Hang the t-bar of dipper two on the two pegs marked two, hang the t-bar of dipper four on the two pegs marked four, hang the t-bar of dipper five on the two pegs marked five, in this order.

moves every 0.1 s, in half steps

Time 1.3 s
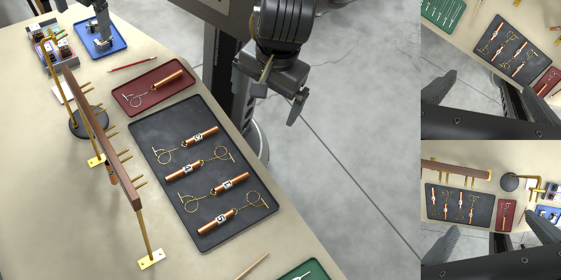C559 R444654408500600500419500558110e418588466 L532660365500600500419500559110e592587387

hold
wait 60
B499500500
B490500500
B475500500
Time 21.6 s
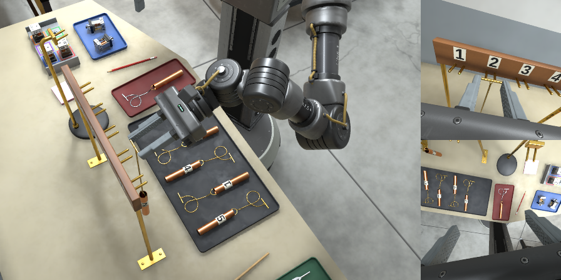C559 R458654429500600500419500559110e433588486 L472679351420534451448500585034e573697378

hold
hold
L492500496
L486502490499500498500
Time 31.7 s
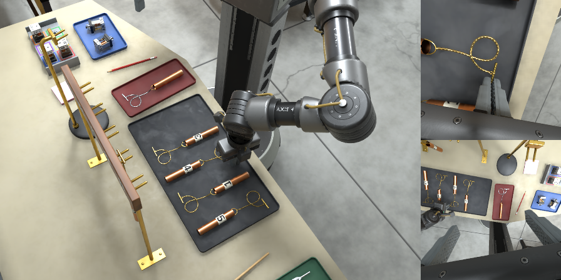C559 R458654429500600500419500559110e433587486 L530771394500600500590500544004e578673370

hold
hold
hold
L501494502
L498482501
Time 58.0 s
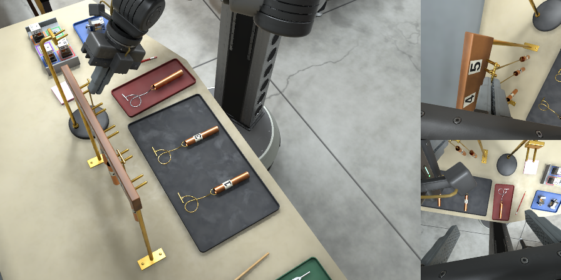C559 R458654429500600500419500559110e433588486 L446680385451582470571557542003e537617386

L489506493
hold
hold
hold
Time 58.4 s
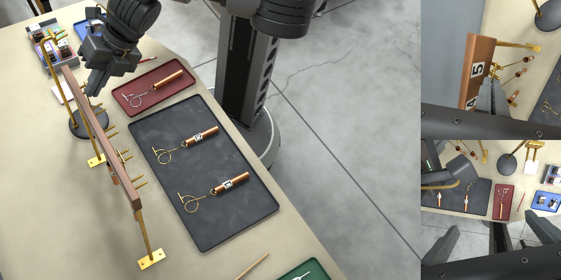C559 R458654429500600500419500559110e433588486 L445681384451582470570557542003e536617386

hold
hold
hold
L503500501
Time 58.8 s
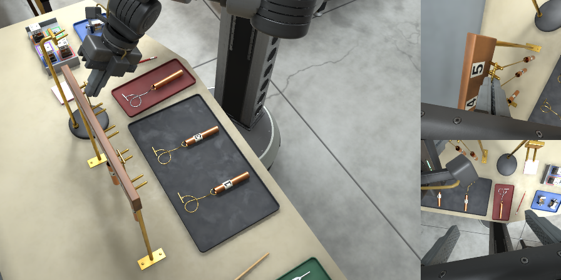C559 R458654429500600500419500559110e433588486 L445681384451582470570557542003e536617386

hold
hold
hold
hold
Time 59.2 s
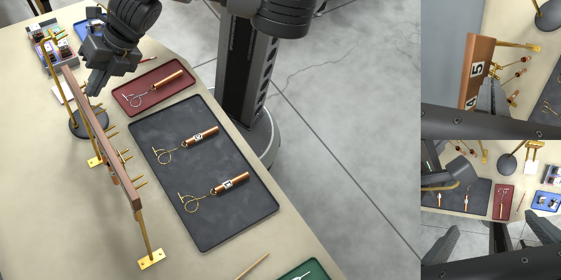C559 R458654429500600500419500559110e433588486 L445681384451582470570557542003e537617386

hold
hold
hold
L500500500500500500510
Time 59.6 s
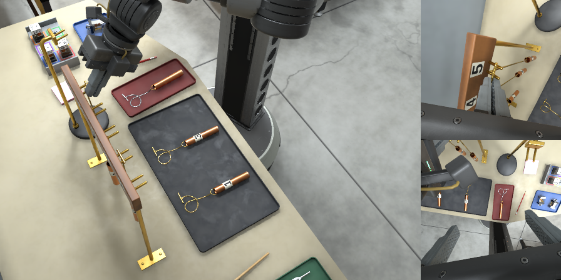C559 R458654429500600500419500559110e433588486 L445681385451582470570557542003e537617386

hold
hold
hold
L501500502
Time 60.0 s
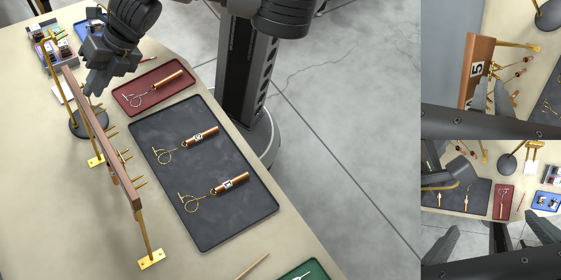C559 R458654429500600500419500559110e433588486 L445681384451582470570557542013e536618386

L505494502e505488502
L511484507
L517470511
L521462516
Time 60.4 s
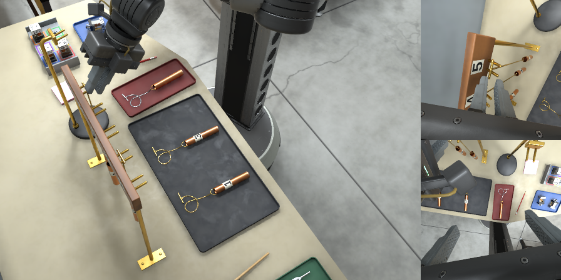C559 R458654429500600500419500559110e433587486 L447678386451582470570557542013e538615387

L517470511
L508486505
L503496501
L500500500
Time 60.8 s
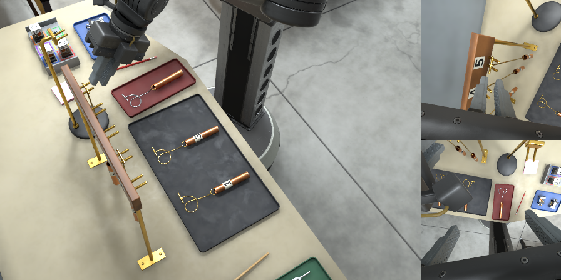C559 R458654429500600500419500559110e433587486 L449674387451582470570558542013e540612387

hold
hold
hold
hold
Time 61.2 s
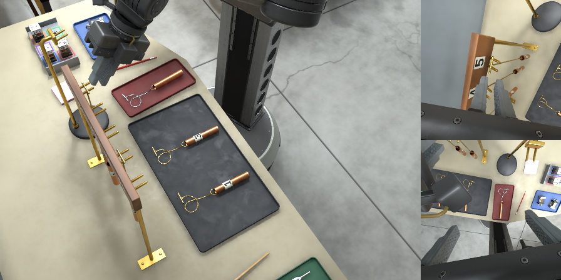C559 R458654429500600500419500559110e433587486 L449674387451582470570557542013e540612387

hold
L514492508500500500540
L530482519500500500540
L555466533500500500540e542466504
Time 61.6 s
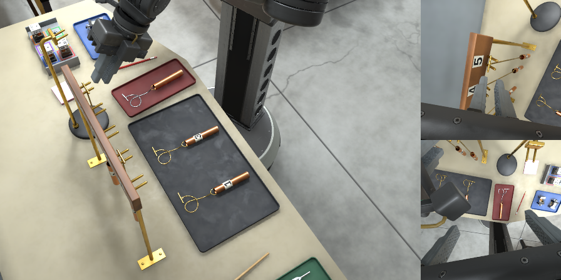C559 R458654429500600500419500559110e433587486 L452673388451582470570557542021e542611387

L569458541500500500540e555444516
L563460538500500500535e553444521
L548470531
L525486516
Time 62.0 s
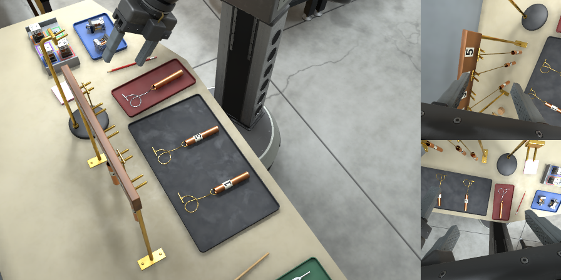C559 R459654429500600500419500559110e433588486 L463666395450582470570558542071e552602390

hold
hold
hold
L501498502
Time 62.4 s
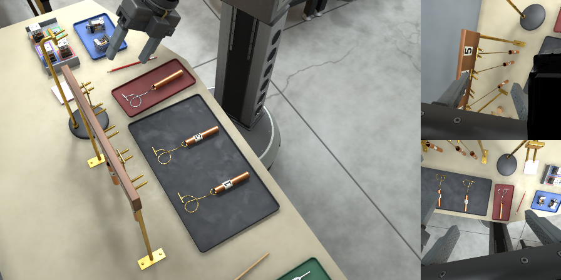C559 R458654429500600500419500559110e433588486 L464665396451582470570557542071e553601390

hold
hold
hold
hold
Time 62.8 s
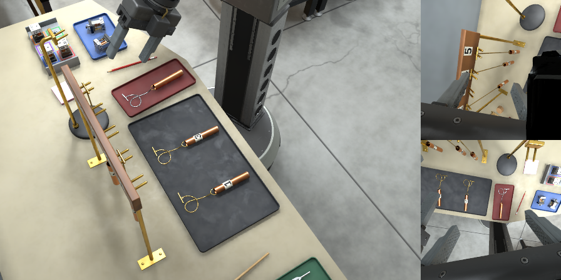C559 R458654429500600500419500559110e433588486 L465665396451582470570557542071e553601390

hold
hold
hold
hold
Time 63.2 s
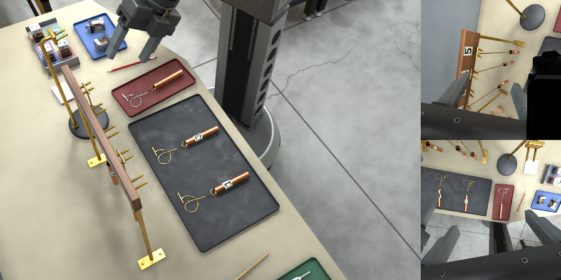C559 R458654429500600500419500559110e433588486 L464665396451582470570557542071e553601390

hold
hold
hold
hold
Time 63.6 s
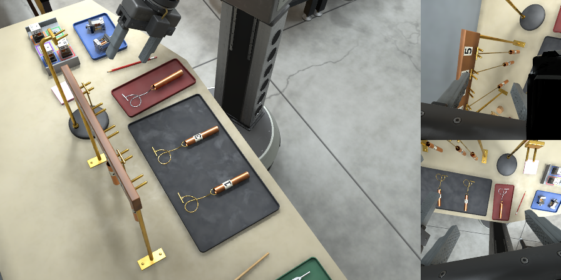C559 R458654429500600500419500559110e433588486 L464665396451582470570557542071e553601390

done
